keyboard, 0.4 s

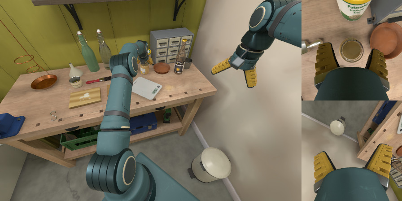R 303 284 348, 0 100 0, -80 0 60, 87. L -51 515 839, 3 87 50, 100 0 -7, 75. Camera 617, 0 76 65, 100 0 0

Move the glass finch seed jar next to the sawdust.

L> x40
